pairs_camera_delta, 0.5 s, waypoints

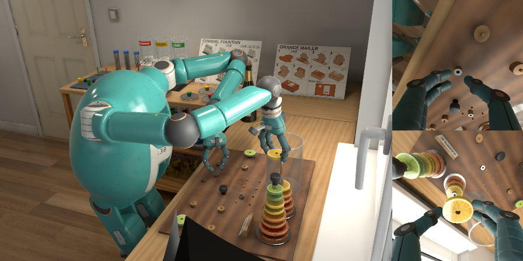R 258 72 1261, 19 84 51, -47 -38 80, 53, tips 0 -36 145, 12 34 146, -12 35 147. L 78 145 1557, 4 96 27, 98 -10 19, 22, tips 0 21 146, 12 -19 146, -12 -19 146. Base. Camera 880, -6 -89 -44

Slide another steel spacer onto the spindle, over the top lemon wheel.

R: position x=+18 y=+1 z=-2 rotation rx=-0.2 ry=+0.4 rz=-0.3 grip=-15 thumb thumb_x=+0 thumb_y=+3 thumb_z=+0 index index_x=+0 index_y=-2 index_z=-1 middle middle_x=+0 middle_y=-3 middle_z=+0 | L: position x=+0 y=+0 z=+0 grip=+1 thumb thumb_x=+0 thumb_y=-1 thumb_z=+0 index index_x=+0 index_y=+0 index_z=+0 middle middle_x=+0 middle_y=+0 middle_z=+0 | base forward=+0 left=+0 turn_left=+0.0
